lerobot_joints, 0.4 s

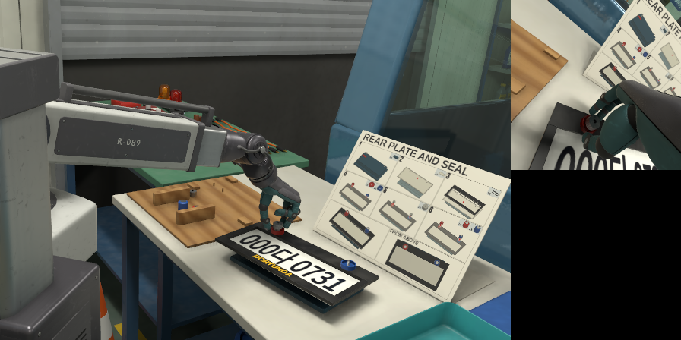R joints 34 77 49 -11 -43 20, 558 -357 879, -1 3 -100, 67 -74 -3, 31, tips 15 25 122, 24 71 123, 6 70 122, -8 31 76, -18 31 68. Torso joints 703. Base. Camera -648 -539 1444, 92 19 -34, 22 -97 8
{"j1.pos": 34.3, "j2.pos": 76.8, "j3.pos": 48.9, "j4.pos": -11.1, "j5.pos": -42.5, "j6.pos": 19.8, "grip.pos": 33, "thumb_x.pos": 14.7, "thumb_y.pos": 24.7, "thumb_z.pos": 122.1, "index_x.pos": 23.8, "index_y.pos": 70.6, "index_z.pos": 122.8, "middle_x.pos": 5.9, "middle_y.pos": 70.5, "middle_z.pos": 122.5, "ring_x.pos": -8.3, "ring_y.pos": 30.8, "ring_z.pos": 76.4, "little_x.pos": -18.2, "little_y.pos": 31.2, "little_z.pos": 68.2, "t1.pos": 703.0, "forward.pos": 0.0, "left.pos": 0.0, "turn_left.pos": 0.0}

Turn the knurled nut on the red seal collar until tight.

{"j1.pos": 43.1, "j2.pos": 77.3, "j3.pos": 80.2, "j4.pos": 29.7, "j5.pos": -52.4, "j6.pos": -53.2, "grip.pos": 33, "thumb_x.pos": 14.6, "thumb_y.pos": 25.0, "thumb_z.pos": 122.1, "index_x.pos": 23.8, "index_y.pos": 70.5, "index_z.pos": 122.8, "middle_x.pos": 5.8, "middle_y.pos": 71.2, "middle_z.pos": 122.5, "ring_x.pos": -8.7, "ring_y.pos": 31.2, "ring_z.pos": 77.5, "little_x.pos": -18.2, "little_y.pos": 32.2, "little_z.pos": 70.3, "t1.pos": 703.0, "forward.pos": 0.0, "left.pos": 0.0, "turn_left.pos": 0.0}
